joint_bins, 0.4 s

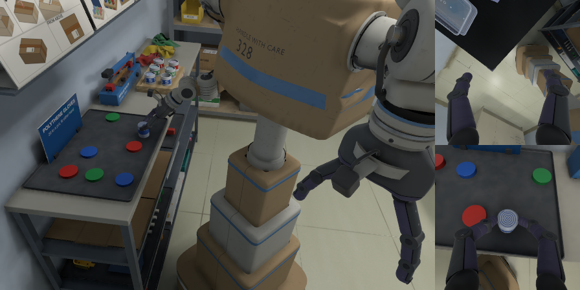R joints -41 -3 1 122 34 -37 96, 222 -426 59, 53 -46 -71, -66 -75 0, 34, tips 0 -25 146, 0 26 146. L joints -19 147 18 107 -58 45 -130, 348 399 418, 0 0 -100, 0 -100 0, 126, tips 0 75 146, 0 -74 147. Torso joints 660. Base. Camera 638 462 722, -53 -58 -62, -77 63 6

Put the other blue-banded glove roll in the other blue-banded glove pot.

126 123 140 136 139 120 131 39 128 128 128 128 127 128 128 128 128 128 128 128 128 255 128 128 128 128 128 128 128 128 128 128
